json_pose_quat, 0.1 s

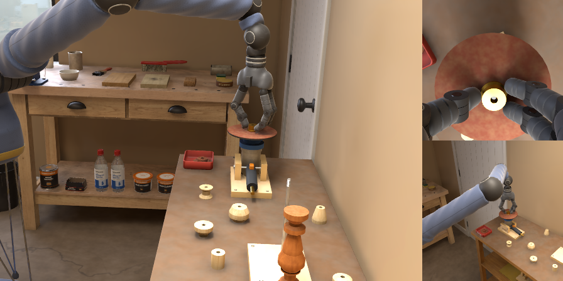R 489 -890 1052, 0 -1 -100, 14 -99 1, 26, tips 0 -25 176, 15 23 178, -15 24 178. Base. Camera -795 -1697 1504, 76 57 -32, 61 -79 4
{"arm": {"position": [0.489, -0.890, 1.052], "rotation": [0.005, 0.998, 0.068, 0.002], "gripper": 0.026, "thumb": [0.000, -0.025, 0.176], "index": [0.015, 0.023, 0.178], "middle": [-0.015, 0.024, 0.178]}, "base": [0.000, 0.000, 0.000]}

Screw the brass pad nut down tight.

{"arm": {"position": [0.487, -0.890, 1.053], "rotation": [0.004, 0.965, 0.261, 0.002], "gripper": 0.029, "thumb": [0.000, -0.026, 0.176], "index": [0.015, 0.025, 0.178], "middle": [-0.015, 0.025, 0.178]}}
